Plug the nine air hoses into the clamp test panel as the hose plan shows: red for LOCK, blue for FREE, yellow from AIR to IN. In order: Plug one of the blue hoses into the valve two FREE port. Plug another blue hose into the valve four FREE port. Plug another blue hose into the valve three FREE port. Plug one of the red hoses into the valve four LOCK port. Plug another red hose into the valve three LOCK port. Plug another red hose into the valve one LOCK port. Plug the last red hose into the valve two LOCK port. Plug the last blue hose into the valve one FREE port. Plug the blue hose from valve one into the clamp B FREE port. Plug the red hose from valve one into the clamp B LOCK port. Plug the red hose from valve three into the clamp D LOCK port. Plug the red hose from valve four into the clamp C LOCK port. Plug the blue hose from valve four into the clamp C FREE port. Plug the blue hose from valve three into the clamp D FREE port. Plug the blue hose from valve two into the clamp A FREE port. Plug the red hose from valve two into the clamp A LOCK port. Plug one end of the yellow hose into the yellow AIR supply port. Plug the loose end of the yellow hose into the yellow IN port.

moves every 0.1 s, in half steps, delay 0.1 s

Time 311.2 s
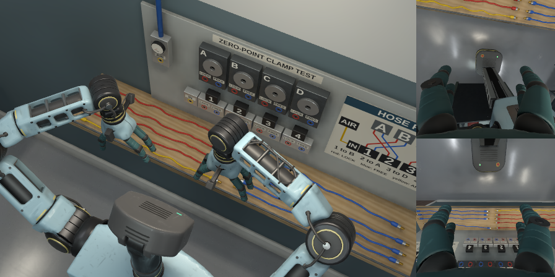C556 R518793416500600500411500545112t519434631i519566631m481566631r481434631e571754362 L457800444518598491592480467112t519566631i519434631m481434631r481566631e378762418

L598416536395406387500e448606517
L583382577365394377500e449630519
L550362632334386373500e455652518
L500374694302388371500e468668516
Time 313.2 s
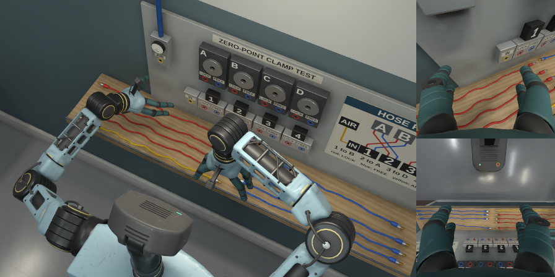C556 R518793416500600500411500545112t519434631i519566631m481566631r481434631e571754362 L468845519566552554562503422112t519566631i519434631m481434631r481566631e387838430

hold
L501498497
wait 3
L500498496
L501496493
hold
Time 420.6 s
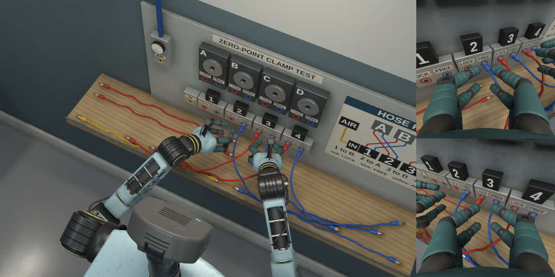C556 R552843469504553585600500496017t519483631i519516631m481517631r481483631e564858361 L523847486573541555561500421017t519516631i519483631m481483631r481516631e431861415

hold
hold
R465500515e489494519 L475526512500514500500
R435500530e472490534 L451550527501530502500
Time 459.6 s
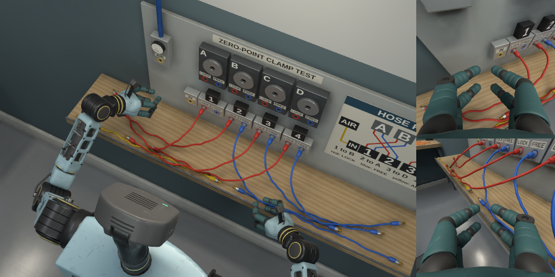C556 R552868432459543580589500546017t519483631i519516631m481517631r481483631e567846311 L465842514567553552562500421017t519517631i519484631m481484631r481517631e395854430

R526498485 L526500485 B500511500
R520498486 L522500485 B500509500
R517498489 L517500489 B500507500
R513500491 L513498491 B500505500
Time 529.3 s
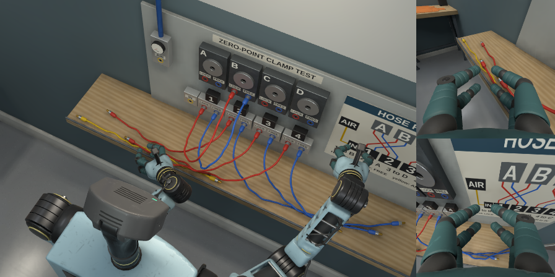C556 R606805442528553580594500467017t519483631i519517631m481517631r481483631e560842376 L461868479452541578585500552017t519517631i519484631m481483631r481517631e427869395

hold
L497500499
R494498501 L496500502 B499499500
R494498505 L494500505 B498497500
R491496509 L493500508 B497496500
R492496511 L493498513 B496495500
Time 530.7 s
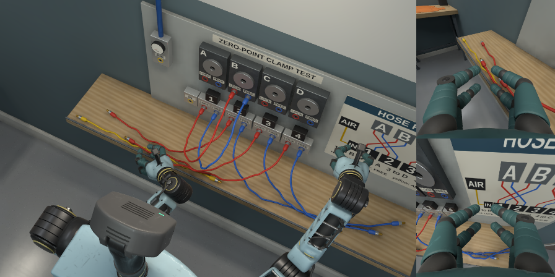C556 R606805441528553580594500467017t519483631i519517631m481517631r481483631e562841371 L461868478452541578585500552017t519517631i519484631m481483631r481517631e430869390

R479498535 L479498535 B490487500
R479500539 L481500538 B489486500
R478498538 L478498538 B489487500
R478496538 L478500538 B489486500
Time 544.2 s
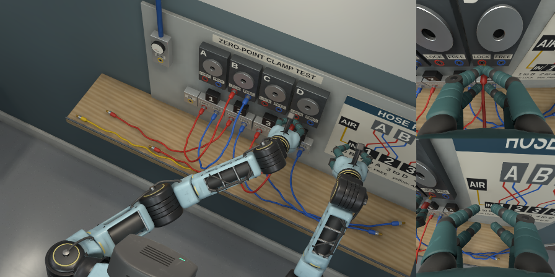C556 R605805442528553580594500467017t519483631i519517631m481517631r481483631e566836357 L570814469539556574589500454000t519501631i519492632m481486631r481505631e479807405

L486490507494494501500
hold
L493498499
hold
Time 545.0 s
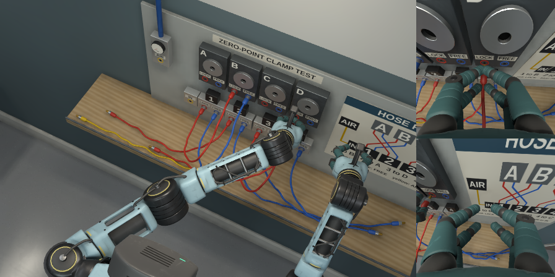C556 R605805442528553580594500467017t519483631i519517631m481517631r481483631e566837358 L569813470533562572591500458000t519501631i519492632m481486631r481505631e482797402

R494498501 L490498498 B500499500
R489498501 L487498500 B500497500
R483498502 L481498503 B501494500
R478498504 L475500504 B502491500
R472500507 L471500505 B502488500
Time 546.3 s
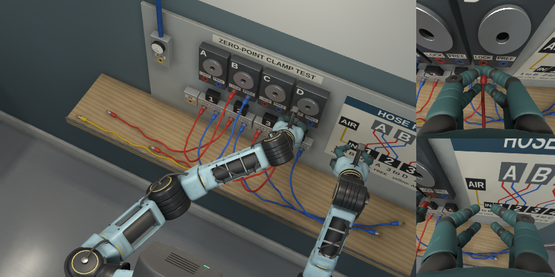C556 R606805442528553580594500467017t519483631i519517631m481517631r481483631e573838356 L570813470533562572591500458000t519501631i519492632m481486631r481505631e483808410

R482498504 L482500504 B500495500
hold
hold
hold
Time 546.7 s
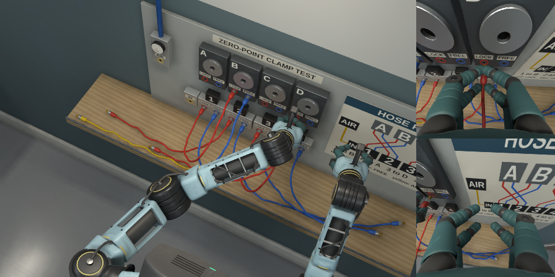C556 R606805442528553580594500467017t519483631i519517631m481517631r481483631e574838356 L569813470533562572591500458000t519501631i519492632m481486631r481505631e483809411

hold
hold
hold
hold
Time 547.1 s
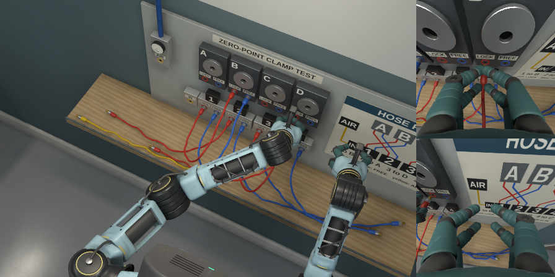C556 R605805442528553580594500467017t519483631i519517631m481517631r481483631e574838356 L569813470533562572591499458000t519501631i519492632m481486631r481505631e483809411

hold
hold
L497498499496500502500
L498496501495500503500
L500496504
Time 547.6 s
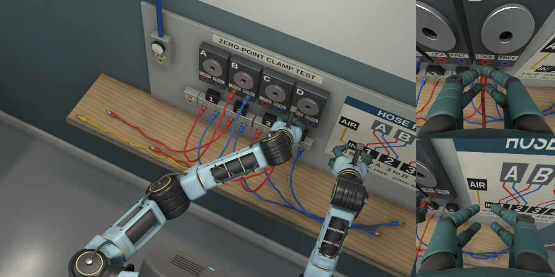C556 R605805442528553580594500467017t519483631i519517631m481517631r481483631e574838356 L569813470533562571591500458000t519501631i519492632m481486631r481505631e483809411

L502496508
L503498510
L503498510
L503498510
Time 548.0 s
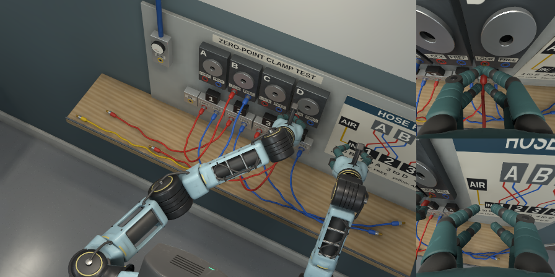C556 R605805442528553580594500467017t519483631i519517631m481517631r481483631e574838356 L570813472532564570591500459000t519501631i519492632m481486631r481505631e484807410

L502498508
hold
L499500503t500470477i500545459m500544465r500458462
Lt500473481i500542466m500541471r500462468
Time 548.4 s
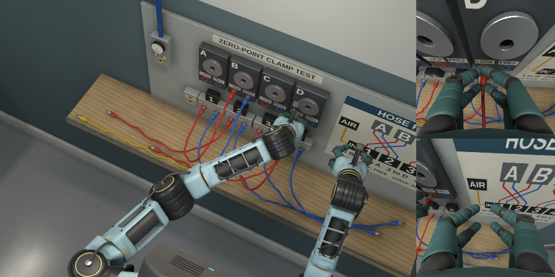C556 R605805442528553580594500467017t519483631i519517631m481517631r481483631e574838356 L570813473532564570591500459000t519501631i519492632m481486631r481505631e485805409

Lt500476484i500538472m500537477r500465474
Lt500479487i500534477m500532481r500470479
Lt500483490i500529482m500527486r500475484
Lt500486493i500523487m500521490r500480489
L499500503t500490495i500517491m500514494r500486493
L500500504t500493497i500513494m500510496r500491495
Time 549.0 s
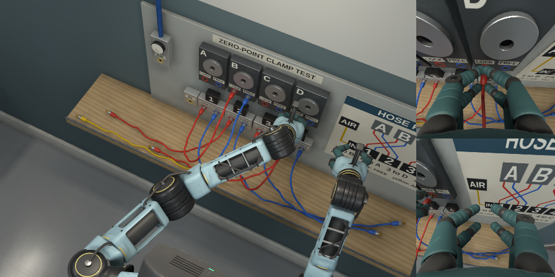C556 R605805442528553580594500467017t519483631i519517631m481517631r481483631e574838356 L570813473532564570591500458000t519502631i519492633m481486631r481505631e486805409

L502500508r500491496
L502500513m500510497
L502500513m500510497
hold
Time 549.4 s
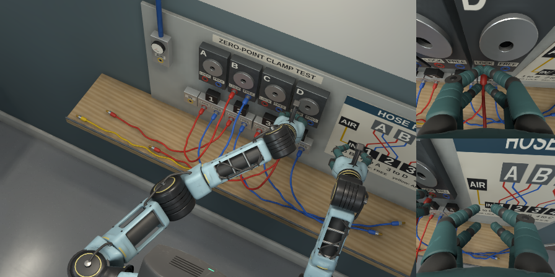C556 R605805441528553580594500467017t519483631i519517631m481517631r481483631e574838356 L571813474532564570591500458000t519502632i519491633m481486631r481506631e486804409

hold
hold
hold
L498500501
L499500498
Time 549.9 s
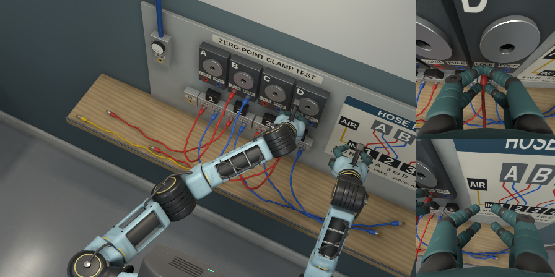C556 R605805442528553580594500467017t519483631i519517631m481517631r481483631e574838356 L571813474532564570591500458000t519502632i519491633m481486631r481506631e487804408

L496500497t500498498i500508496m500507498r500495498
L497500499t500507499i500499498m500502499r500504499
Lt500513500i500493499m500498500r500510500
L497498499t500512500i500492499m500497500r500511500
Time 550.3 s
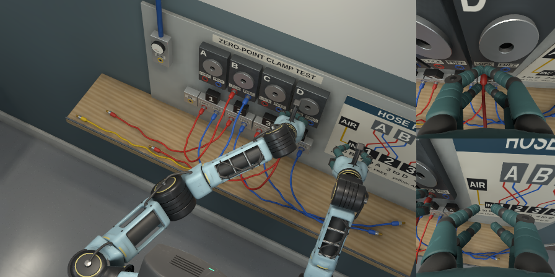C556 R605805442528553580594500467017t519483631i519517631m481517631r481483631e574838356 L571813474532564570591500458000t519504631i519491632m481486631r481506631e486804409

Lr500510500
Lr500505500
Lr500501500
hold
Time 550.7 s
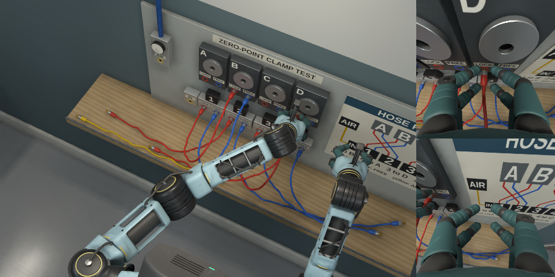C556 R605805442528553580594500467017t519483631i519517631m481517631r481483631e574838356 L571813474532564570591500458016t519516631i519484631m481484631r481517631e486804409

hold
L493500495507504496500
L489500492516506492500
L486500489523506488500
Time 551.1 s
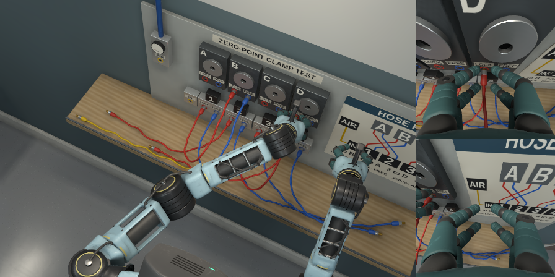C556 R605805442528553580594500467017t519483631i519517631m481517631r481483631e574838356 L571813474533562571591500458017t519516631i519484631m481483631r481517631e486805409

L483500488525506488500
L487500491518504491500
L492500493
L496500497504502498500
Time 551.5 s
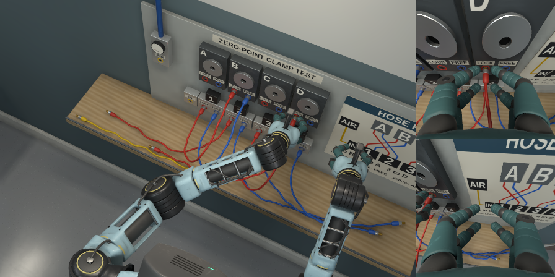C556 R605805442528553580594500467017t519483631i519517631m481517631r481483631e574838356 L569813473539551577589500455017t519516631i519484631m481483631r481517631e479814413

Lt500494500i500505500m500505500r500495500
hold
L496498497t500494500i500505500m500505500r500495500
Lt500494500i500505500m500505500r500495500
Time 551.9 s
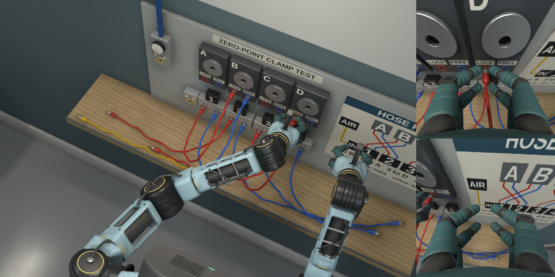C556 R605805442528553580594500467017t519483631i519517631m481517631r481483631e574838356 L569813473540550577589500454008t519512631i519487631m481487631r481513631e478815413

Lt500494500i500505500m500505500r500495500
Lt500494500i500505500m500505500r500495500
Lt500494500i500505500m500505500r500494500
Lt500494500i500505500m500506500r500493500
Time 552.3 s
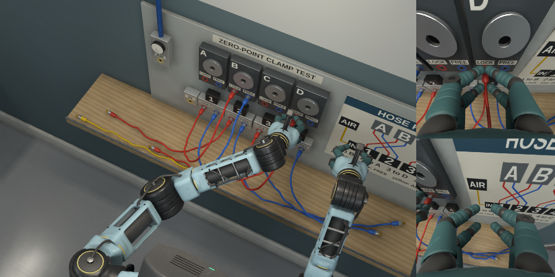C556 R605805442528553580594500467017t519483631i519517631m481517631r481483631e574838356 L569813472540550577589500454000t519505632i519491631m481490632r481510632e478815413

Lt500495499i500506499m500507499r500493499
Li500508499m500503499r500497499
Lt500493497i500509496m500509496r500490496
Lt500483491i500524487m500525487r500475487
Lt500473482i500538472m500539472r500461472
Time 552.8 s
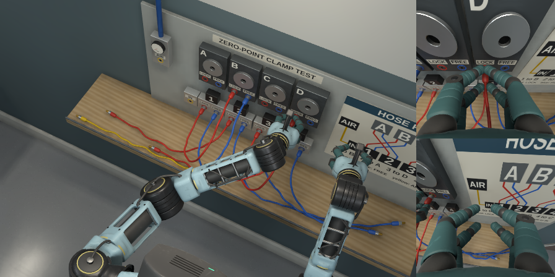C556 R605805442528553580594500467017t519483631i519517631m481517631r481483631e574838356 L569813472540550577589500454000t519504633i519492633m481491633r481509633e478815413

L499498503t500466473i500546457m500547457r500452456
L500498509m500547457r500453456
L503498514
L504500522
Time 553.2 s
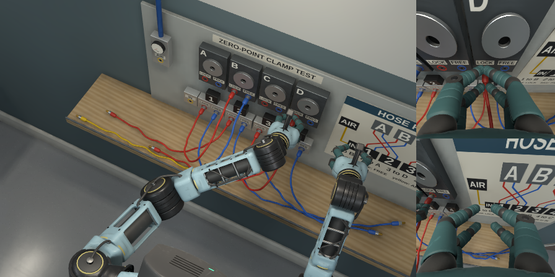C556 R605805442528553580594500467017t519483631i519517631m481517631r481483631e574838356 L569813472540550577589500454000t519501631i519493633m481492632r481508633e479815413

L507502528
L508504530
L507506528r500454457
L506506526t500471479i500543463m500543464r500457463
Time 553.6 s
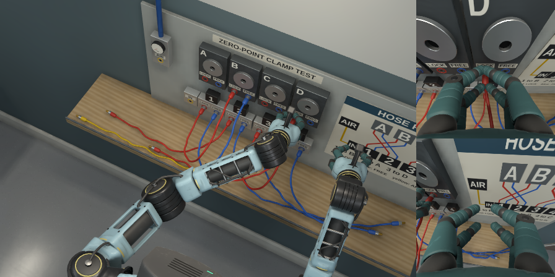C556 R605804441528553580594500467017t519483631i519517631m481517631r481483631e574838356 L570812474540551576589500454000t519501631i519493633m481492632r481508632e480813412

L504504516
L498502505t500474482i500539469m500539470r500460469
L496500496t500477485i500535475m500535476r500465475
L493500490t500480488i500531479m500532480r500468479
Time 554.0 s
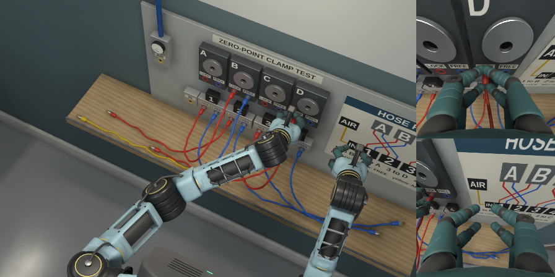C556 R605804441528553580594500467017t519483631i519517631m481517631r481483631e574838356 L570813474540551576589500454000t519501631i519492633m481492632r481508632e481812412

L491500487t500479487i500532478m500533479r500467478e488508508
Li500534477m500534478r500466477
L494498492t500478486i500535476m500535476r500465476
Lt500477485i500536475m500536475r500464475
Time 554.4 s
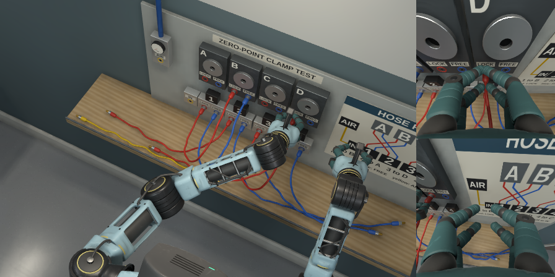C556 R606805442528553580594500467017t519483631i519517631m481517631r481483631e574838356 L569813473540550577589500454000t519501631i519492633m481492632r481508633e479814413

Li500536474m500537474r500463474
Lt500476484i500537473m500538473r500462473
Lt500475483i500538471m500538471r500461471
Li500539470m500539470r500460470
Lt500474482i500540469m500540469r500460469
Lt500473481i500540468m500541468r500459468
Lt500473480i500541466m500542467r500458466
Lt500472480i500542465m500542466r500457465
Lt500472479i500543464m500543465r500457464
Lt500471479i500543463m500544464r500456463
Lt500471478i500544462m500544462r500456461
Lt500470477i500544460m500545461r500455460
Lt500470476i500545459m500545459r500454459
Lt500469476i500546458m500546459r500454458
Lt500469475i500546457m500546458r500454457
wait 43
Lt500470476i500545458m500545459r500454458
L497498499t500481486i500535473m500535474r500465473
Lt500501497i500511492m500511492r500489492
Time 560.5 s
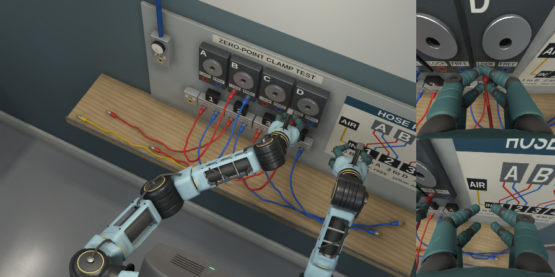C556 R605805442528553580594500467017t519483631i519517631m481517631r481483631e574838356 L569813473540550577589500454000t519501631i519492633m481492632r481508633e478814414

L498498501t500514500i500493498m500493498r500507498
Lt500514501i500490500m500491499r500509499
R495498498 Lm500490500r500509499
R486498503 L497492495i500494501m500494501r500506500
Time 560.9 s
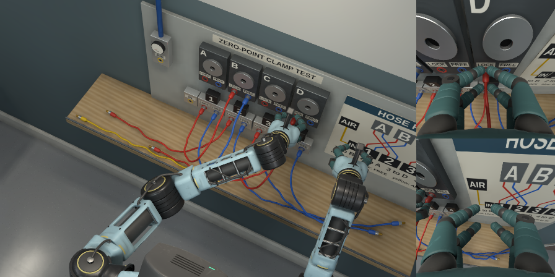C556 R605805442528553580594500467017t519483631i519517631m481517631r481483631e574838356 L570813474540550577589500454006t519511630i519489630m481488631r481512631e479814413

R472498512 L496488496m500499500r500502500
R448500526 L492478493
R427500536 L480468492502498499500t500494500i500506500m500505500r500496500
R410500543 L457458495i500506500m500505500
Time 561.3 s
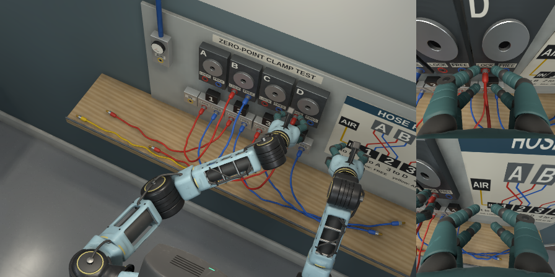C556 R602805444528553580594500467017t519483631i519517631m481517631r481483631e573838357 L569811473540550577589500454017t519517631i519484631m481483631r481518631e479813414

R406498544 L433454500504494498500t500494500m500505500r500495500
R420498537 L404452510505492497500m500504500r500496500
R440498528 L386452514508490498500m500501500r500499500e422512536
R465498515 L373452518508490498500m500502500r500497500
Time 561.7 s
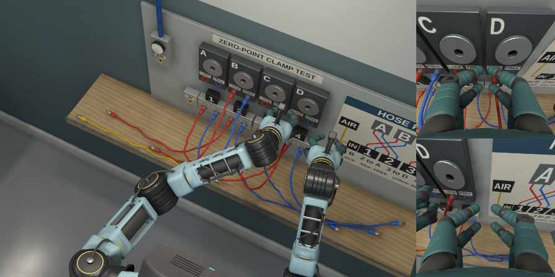C556 R588805451528553580594500467017t519483631i519517631m481517631r481483631e566837361 L561804473539548578590500456005t519510631i519489631m481488631r481513631e473814417

L368452518508488498500
L370462518507488496500
L370476518505484497500
L375504518504482498500e414526511
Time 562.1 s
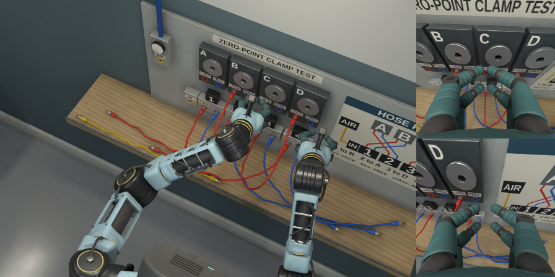C556 R584805453528553580594500467017t519483631i519517631m481517631r481483631e564836362 L540797476535544583592500461004t519510631i519489631m481490631r481511631e459817422

L379532518503478501500e415532504
L382556518498476501500e411540497
L384570518498474501500e417542490
L385576517496474502500e414542485
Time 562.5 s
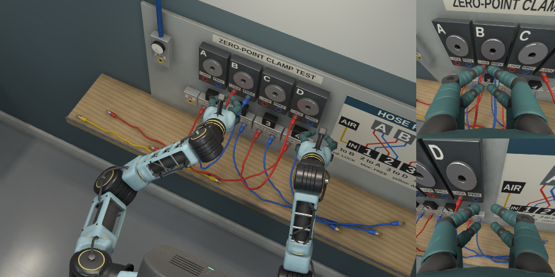C556 R584805453528553580594500467017t519483631i519517631m481517631r481483631e564836362 L520800479527542587596500471004t519510631i519489631m481490631r481510631e445822423

L385578517496474502500e416540479
L385580517496474502500e416536475
L386580518496472502500e416530470
L390584517498472501500
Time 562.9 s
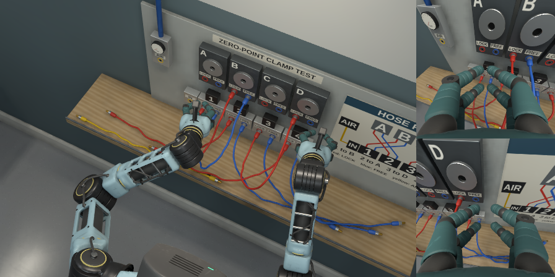C556 R584805453528553580594500467017t519483631i519517631m481517631r481483631e564836362 L502812482515544589599499484004t519510631i519489631m481490631r481510631e430829420

L398588515498470501500
L412598512499464503500
L430600508501462502500
L455578504501470502500
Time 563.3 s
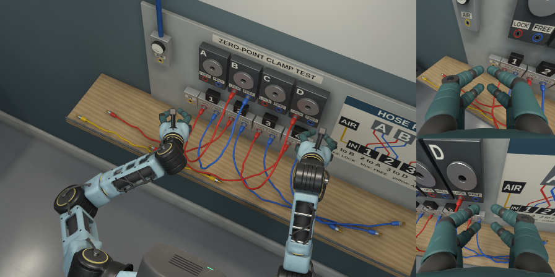C556 R584805453528553580594500467017t519483631i519517631m481517631r481483631e564836362 L484827485500545590600499500004t519510631i519489631m481490631r481510631e418834414

hold
hold
hold
hold
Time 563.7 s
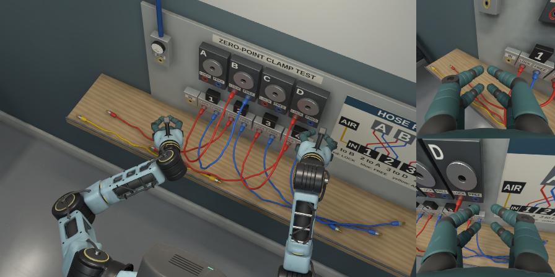C556 R584805453528553580594500467017t519483631i519517631m481517631r481483631e564836362 L478837486488544589599500513004t519510631i519489631m481490631r481510631e417837412

hold
R501500497
hold
R504502496 L503498496
L504498496
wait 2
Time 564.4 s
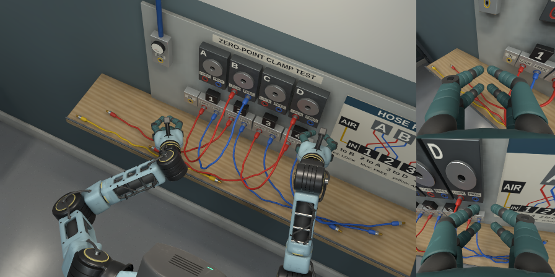C556 R584805453528553580594500467017t519483631i519517631m481517631r481483631e564836361 L478837486488544589599500513004t519510631i519489631m481490631r481510631e417837412

hold
L485538501503486501500e521536483
L470580503503470501500e537568462
L460616504503458501500e553592445
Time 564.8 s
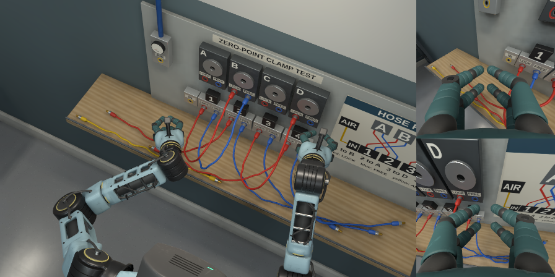C556 R584805453528553580594500467017t519483631i519517631m481517631r481483631e564836361 L478837486487544589599500515004t519510631i519489631m481490631r481510631e418838412

L457628503504456500500t500506500i500495500m500494500r500506500e562592436
L462628501505462502500t500507500i500494500e564584430
L470624499504470503500m500494500r500506500e563574429
R500498496 L482602495e554556438
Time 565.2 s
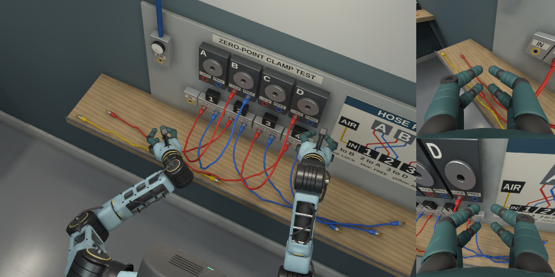C556 R584805453528553580594500467017t519483631i519517631m481517631r481483631e564836362 L471857488468543584593499536011t519514631i519487631m481486631r481513631e426852402

L491576496501490502500e542540450
L497544495e527522469
hold
hold
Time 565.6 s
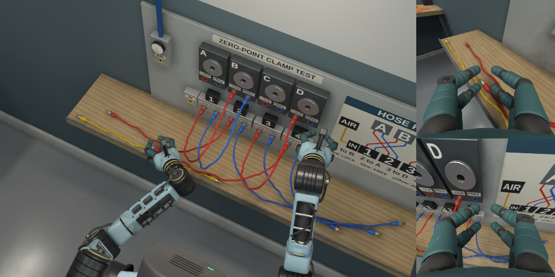C556 R584805453528553580594500467017t519483631i519517631m481517631r481483631e564836362 L469871488460542582590500544017t519517631i519484631m481483631r481517631e433860393

hold
hold
L498504505500496500500t500504500i500496500m500496500r500504500
L495512513500494500500e523502502
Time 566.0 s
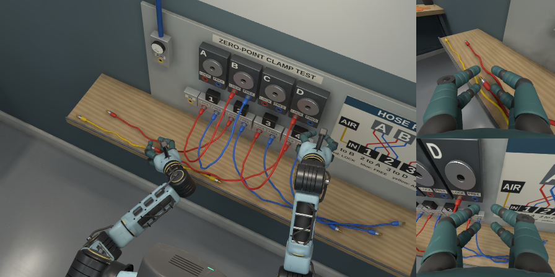C556 R584805453528553580594500467017t519483631i519517631m481517631r481483631e564836361 L469872487460542582590500544017t519517631i519484631m481483631r481517631e434860392

L493522521503490501500e536502500
L494530523503490501500e538502501
L496530515
L501528506500496500500
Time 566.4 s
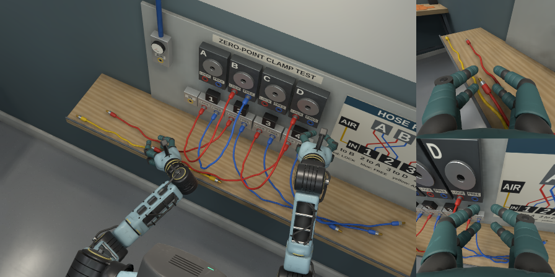C556 R584805453528553580594500467017t519483631i519517631m481517631r481483631e564836362 L468875491456541580587500549025t519521631i519480631m481480631r481520631e438861393

L509520496
L517510489
L522504485
L525504483
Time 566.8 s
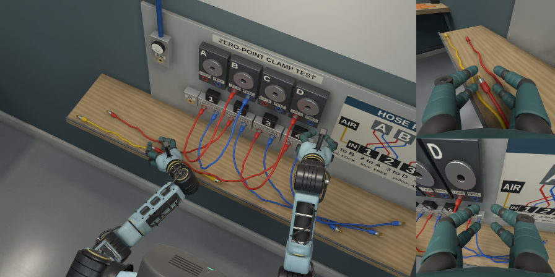C556 R584805453528553580594500467017t519483631i519517631m481517631r481483631e564836362 L469878491454540579587500550025t519521631i519480631m481478631r481520631e441861392

L522508487m500502499
L515510490m500503499
L508510494t500494500i500506500m500507499r500495500
Lm500507499
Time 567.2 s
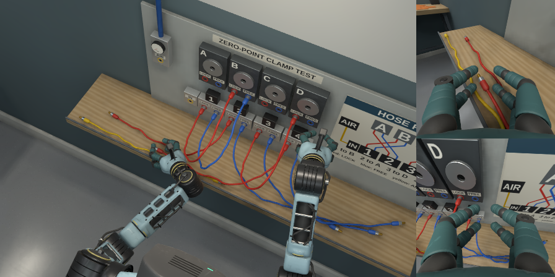C556 R584805453528553580594500467017t519483631i519517631m481517631r481483631e564836362 L472878490454540580587501549025t519521631i519480631m481475632r481520631e442861392

Lt500494499m500502499
Lt500494500i500506500r500495500
Lt500494500i500506500r500495500
Li500506500
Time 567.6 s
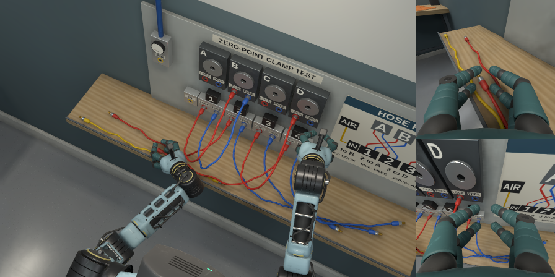C556 R584805453528553580594500467017t519483631i519517631m481517631r481483631e564836362 L472878490454540580587501549010t519513631i519487631m481475632r481515631e443861392

Lt500494499i500506499m500502499r500495500
Lt500494499i500506499r500495500
Lt500495500i500506500m500502499r500495500
Lt500496500m500501499r500495500
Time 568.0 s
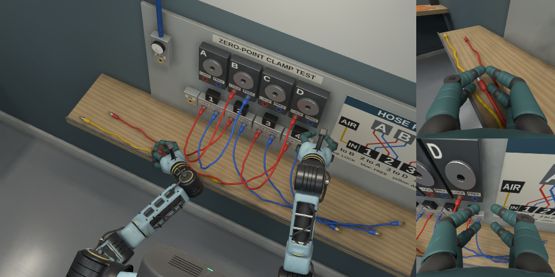C556 R584805453528553580594500467017t519483631i519517631m481517631r481483631e564836362 L472878490455540580587501549000t519506631i519493631m481474631r481510631e443861392

Lt500495500i500506500m500501500r500495500
Lt500494500i500507499r500495500
Lt500494499m500501500r500495500
Lt500496499i500506498
